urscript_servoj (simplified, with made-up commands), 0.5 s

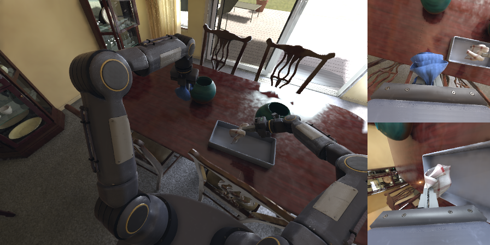R joints 30 72 38 58 -5 59 -8, 629 -142 891, 7 77 -63, -6 -63 -78, 3. L joints -10 33 -1 71 -22 70 14, 583 199 1119, 17 0 -98, 0 -100 0, 12. Torso joints 569. Base. Camera 46 24 1577, 59 20 -78, 32 -95 0
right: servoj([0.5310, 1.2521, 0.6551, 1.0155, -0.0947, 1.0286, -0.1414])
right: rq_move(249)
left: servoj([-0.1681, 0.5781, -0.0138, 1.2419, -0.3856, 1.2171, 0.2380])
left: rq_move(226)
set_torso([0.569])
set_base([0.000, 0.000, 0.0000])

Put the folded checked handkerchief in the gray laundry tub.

right: servoj([0.5775, 1.3599, 0.5964, 0.8976, -0.1321, 1.0601, -0.2463])
right: rq_move(243)
left: servoj([-0.1688, 0.5787, -0.0150, 1.2408, -0.3850, 1.2178, 0.2439])
left: rq_move(237)
